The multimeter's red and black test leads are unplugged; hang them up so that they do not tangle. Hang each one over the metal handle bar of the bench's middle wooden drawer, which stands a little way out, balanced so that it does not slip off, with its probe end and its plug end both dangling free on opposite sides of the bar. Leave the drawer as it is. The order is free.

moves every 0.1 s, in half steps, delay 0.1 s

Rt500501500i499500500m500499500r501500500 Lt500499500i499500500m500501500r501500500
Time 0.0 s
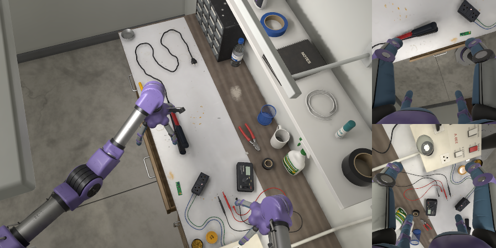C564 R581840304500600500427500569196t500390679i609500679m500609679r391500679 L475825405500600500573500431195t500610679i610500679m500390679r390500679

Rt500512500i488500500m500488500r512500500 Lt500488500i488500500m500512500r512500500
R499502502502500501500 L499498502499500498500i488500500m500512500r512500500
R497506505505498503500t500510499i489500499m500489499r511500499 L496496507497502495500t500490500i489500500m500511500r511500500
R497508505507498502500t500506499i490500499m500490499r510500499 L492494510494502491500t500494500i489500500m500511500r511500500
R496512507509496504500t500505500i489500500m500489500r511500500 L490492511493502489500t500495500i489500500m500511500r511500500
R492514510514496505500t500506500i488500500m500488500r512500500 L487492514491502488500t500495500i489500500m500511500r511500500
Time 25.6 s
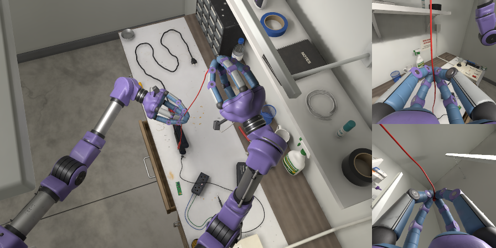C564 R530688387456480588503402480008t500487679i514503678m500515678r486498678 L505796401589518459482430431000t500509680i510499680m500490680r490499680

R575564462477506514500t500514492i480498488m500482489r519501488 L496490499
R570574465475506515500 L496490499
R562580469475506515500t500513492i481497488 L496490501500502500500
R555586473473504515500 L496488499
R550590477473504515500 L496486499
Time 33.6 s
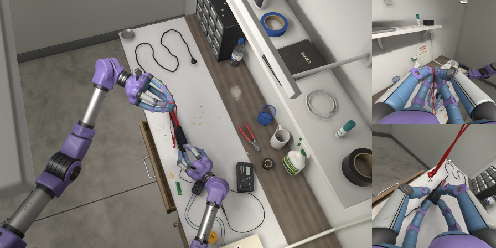C564 R509869391447534578585518550034t500473679i527500679m500527679r473500679 L489766399587519455479431431000t500508679i509498680m499489681r490499680

R551486452488486470500 L425494489505492505500
R551488450486484471500 L414496485504490507500
R551488450484484471500 L405500485505488511500
R549488450484486471500 L405506485503486512500
R547490449486486471500 L410512486503484512500
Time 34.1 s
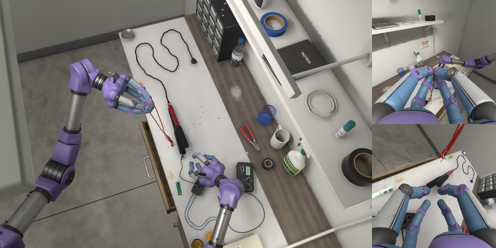C564 R523866377450557565580502560034t500474679i527500679m500526679r473500679 L468765396589527464490433426000t500508679i509498680m499489681r490499680

R547492449486486471500 L420518486503486512500
R547496449484488471500 L433522488503488512500
R544498447482488472500 L446524491501490512500
R542500446482486472500 L461526494501492510500
R542504446482486472500 L474524494500494508500
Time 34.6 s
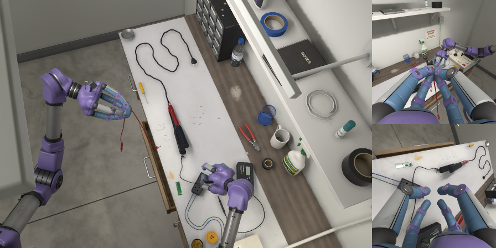C564 R536865363461577551572490569034t500474679i527500679m500526679r473500679 L448770393590537478508435424000t500508679i509498680m499489681r490499680

R539508444482488472500 L484516496
R537514445480488472500 L491510498499498502500
R533520446481486474500 L496504501499500502500
R532528448479486474500
R528538449477488475500
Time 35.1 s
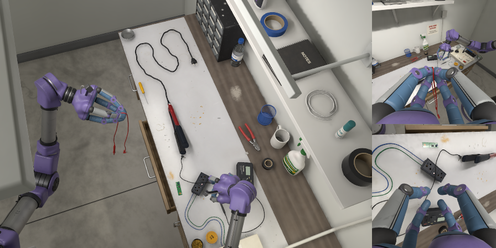C564 R546868347478591534560485579034t500474679i527500679m500526679r473500679 L444774392589541481513435425000t500508679i509498680m499489681r490499680

R523548453476488477500
R520560458474488478500
R514566465473488482500
R506562476476490486500
R500552484480494489500
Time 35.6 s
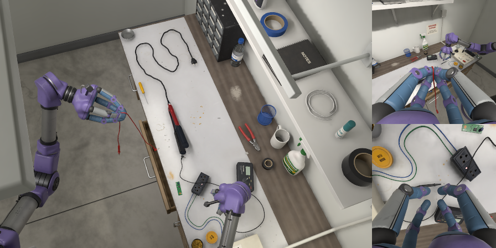C564 R553882335494599512547492588034t500474679i527500679m500526679r473500679 L444774392589541480513435425000t500508679i509498680m499489681r490499680

R497538490486496493500
R498522494491498496500
hold
R500502500
hold
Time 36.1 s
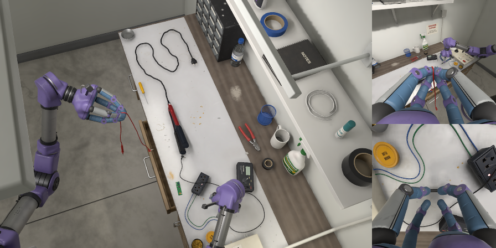C564 R554890331500600500544500590034t500474679i527500679m500526679r473500679 L444774392589541480513436425000t500508679i509498680m499489681r490499680

hold
hold
hold
hold
hold
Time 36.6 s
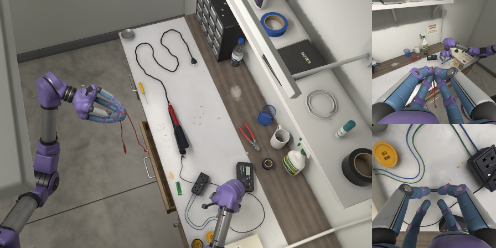C564 R554890332500600500544500590034t500474679i527500679m500526679r473500679 L444774392589541480513435425000t500508679i509498680m499489681r490499680

hold
hold
hold
hold
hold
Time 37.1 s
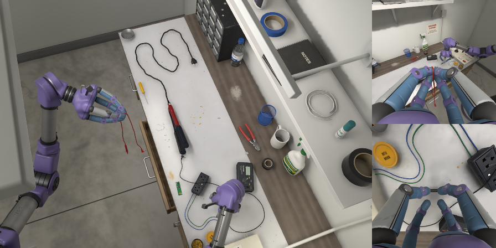C564 R554890332500600500544500590034t500474679i527500679m500526679r473500679 L444774392589541480513435425000t500508679i509498680m499489681r490499680

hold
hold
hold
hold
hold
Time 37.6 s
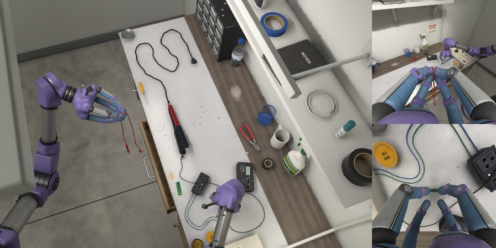C564 R554890332500600500544500590034t500474679i527500679m500526679r473500679 L444774392589541480513435425000t500508679i509498680m499489681r490499680

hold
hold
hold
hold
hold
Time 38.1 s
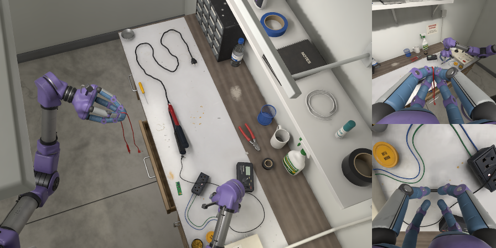C564 R554890332500600500544500590034t500474679i527500679m500526679r473500679 L444774392589541480513435425000t500508679i509498680m499489681r490499680

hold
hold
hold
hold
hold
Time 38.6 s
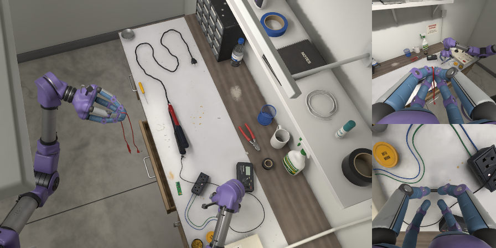C564 R554890332500600500544500590034t500474679i527500679m500526679r473500679 L444774392589541480513435425000t500508679i509498680m499489681r490499680

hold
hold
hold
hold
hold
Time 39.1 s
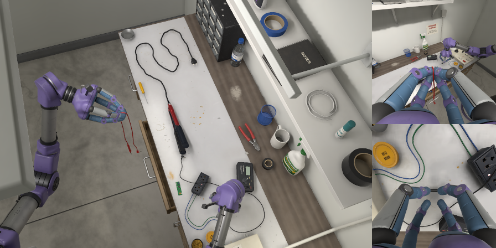C564 R554890332500600500544500590034t500474679i527500679m500526679r473500679 L444774392589541480513435425000t500508679i509498680m499489681r490499680

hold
L500508500500498500500
L502516499501496502500
L502526499501492504500
L502536499502490506500
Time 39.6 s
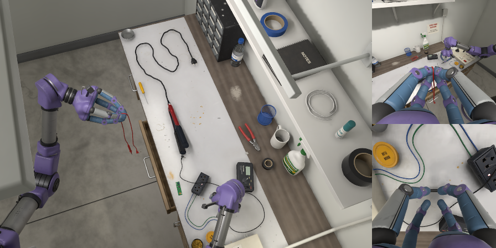C564 R554890332500600500544500590034t500474679i527500679m500526679r473500679 L444776392589542482515436425000t500508679i509498680m499489681r490499680

L502550499500486508500
L504562499500484508500
L506574498501480510500
L506582500501478512500
L506584500501478512500
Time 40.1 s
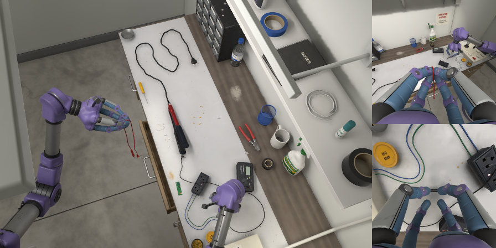C564 R554890332500600500544500590034t500474679i527500679m500526679r473500679 L445792393587549496531438428000t500508679i509498680m499489681r490499680

L504582499501478510500
L504576499501478510500
L504568499498480509500
L506556500498486509500
L504544501500488506500
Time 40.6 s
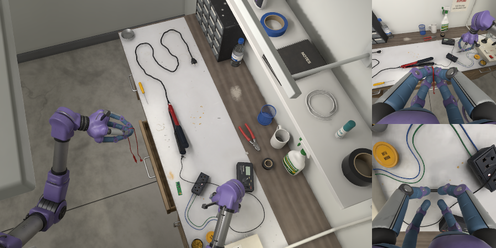C564 R554890332500600500544500590034t500474679i527500679m500526679r473500679 L446813393582556512550441436000t500508679i509498680m499489681r490499680

L502530499501492504500
L499518498501494502500
L500508500
L502504499499500502500
L500500500
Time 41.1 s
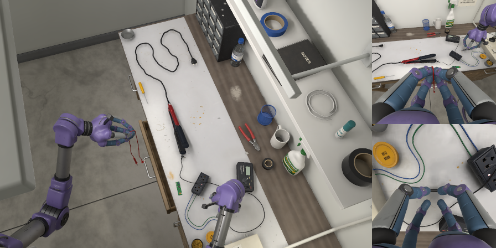C564 R554890332500600500544500590034t500474679i527500679m500526679r473500679 L447819393579558517555443439000t500508679i509498680m499489681r490499680

hold
hold
hold
hold
L500500500
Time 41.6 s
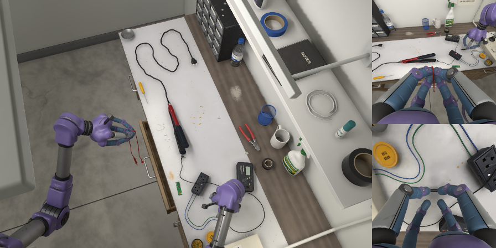C564 R554890332500600500544500590034t500474679i527500679m500526679r473500679 L447819393579559516555443439000t500508679i509498680m499489681r490499680

hold
hold
L502500499
L504502501
L507502502
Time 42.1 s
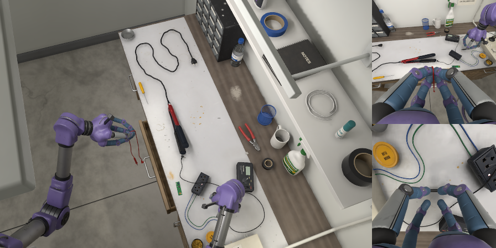C564 R554890332500600500544500590034t500474679i527500679m500526679r473500679 L447819393579559516555443439000t500508679i509498680m499489681r490499680

L509502504
L511502503
L511502503
L512504505
L514506505
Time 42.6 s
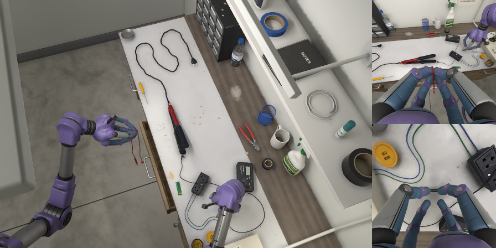C564 R554890332500600500544500590034t500474679i527500679m500526679r473500679 L450820394579559516555443439000t500508679i509498680m499489681r490499680

L513506503
L509506504
L507510504
L507512502
L504514501
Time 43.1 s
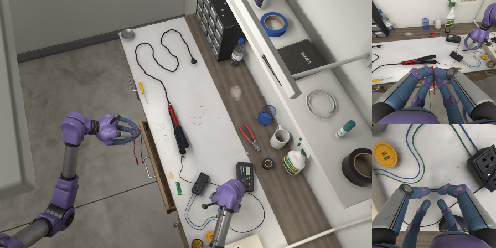C564 R554890332500600500544500590034t500474679i527500679m500526679r473500679 L452822395579559516555443439000t500508679i509498680m499489681r490499680

L500518500
L500522500
L500524500
L500526500
L500528500
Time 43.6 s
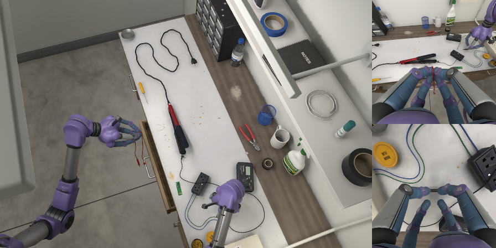C564 R554890332500600500544500590034t500474679i527500679m500526679r473500679 L453827396579559516555443439000t500508679i509498680m499489681r490499680

L500526500
L500522500
L500516500
L500510500
hold
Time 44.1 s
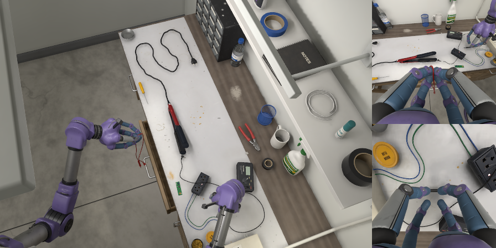C564 R554890332500600500544500590034t500474679i527500679m500526679r473500679 L453833396579559516555443439000t500508679i509498680m499489681r490499680

hold
hold
hold
hold
hold
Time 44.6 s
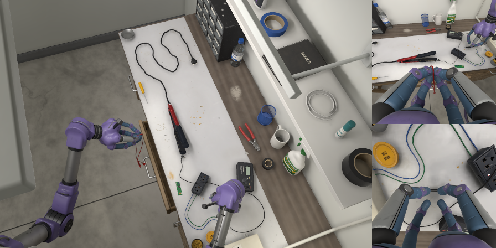C564 R554890332500600500544500590034t500474679i527500679m500526679r473500679 L453833396579559516555443439000t500508679i509498680m499489681r490499680

hold
L500496500
L500490500
L504482501
L507476502
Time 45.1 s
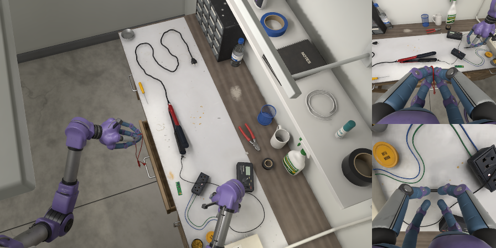C564 R554890332500600500544500590034t500474679i527500679m500526679r473500679 L453832396579559516555443439000t500508679i509498680m499489681r490499680

L509474504
L509476504
L513478503
L516482504
L516488506
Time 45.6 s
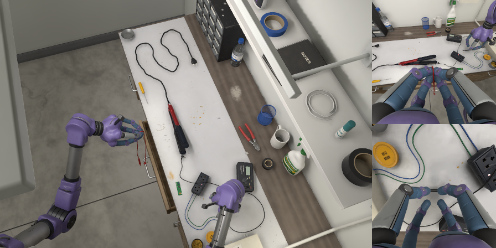C564 R554890332500600500544500590034t500474679i527500679m500526679r473500679 L456826396579559516555443439000t500508679i509498680m499489681r490499680

L516490506
L516494504
L514498505
L509500504
L505500503
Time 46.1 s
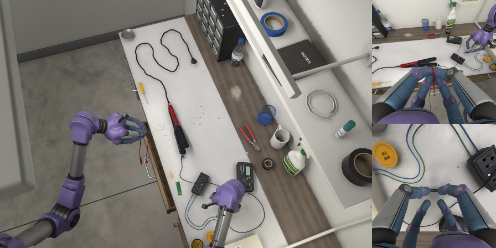C564 R554890332500600500544500590034t500474679i527500679m500526679r473500679 L460824398579559516555443439000t500508679i509498680m499489681r490499680

hold
hold
hold
hold
L500500500
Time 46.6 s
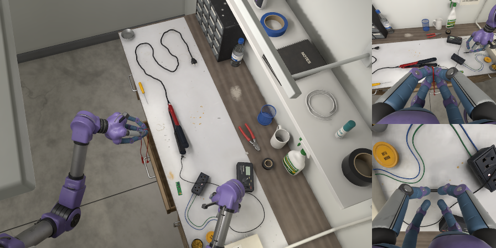C564 R554890332500600500544500590034t500474679i527500679m500526679r473500679 L460824398579559516555443439000t500508679i509498680m499489681r490499680

hold
hold
hold
hold
hold
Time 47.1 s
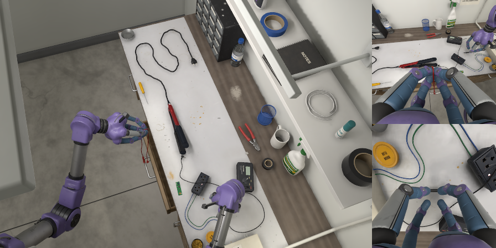C564 R554890332500600500544500590034t500474679i527500679m500526679r473500679 L460824398579559516555443439000t500508679i509498680m499489681r490499680

L500504500
L500510500
L498520499
L495528497
L493534498
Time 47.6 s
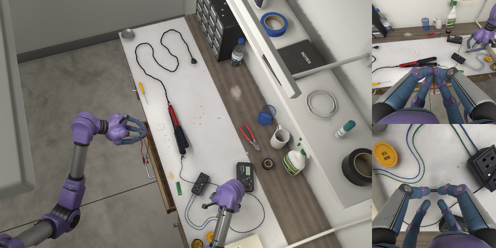C564 R554890332500600500544500590034t500474679i527500679m500526679r473500679 L460827398579559516555443439000t500508679i509498680m499489681r490499680

L491538498
L489540497
L489542497
L491542496
L491548496
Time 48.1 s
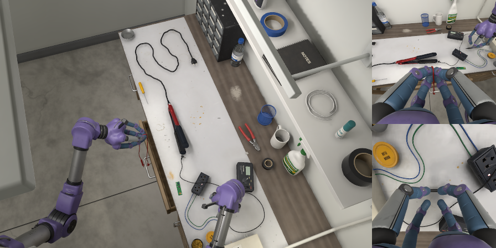C564 R554890332500600500544500590034t500474679i527500679m500526679r473500679 L457838397579559516555443439000t500508679i509498680m499489681r490499680

L491554496
L491560498
L495570497499498498500
L498580499501498496500
L498588499501498496500
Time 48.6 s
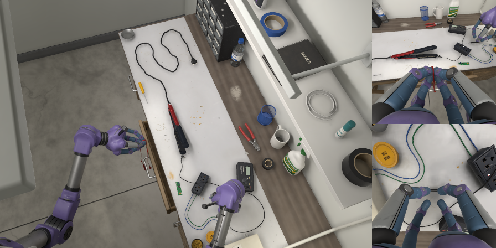C564 R554890332500600500544500590034t500474679i527500679m500526679r473500679 L456854396579558516555442439000t500508679i509498680m499489681r490499680

L498590501500498494500
L498592501500496494500
L498594499500494494500
L498594499503494495500
L498594499503494495500
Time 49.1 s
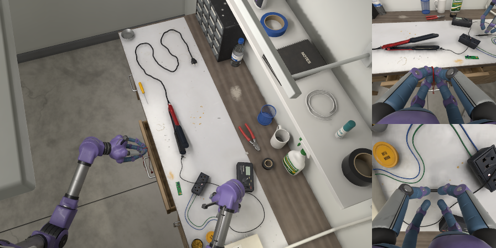C564 R554890332500600500544500590034t500474679i527500679m500526679r473500679 L455879396582554519553440441000t500508679i509498680m499489681r490499680

L499594498503492495500
L499592498503490495500
L499586498501492498500
L499580498501494498500
L500572500502496499500
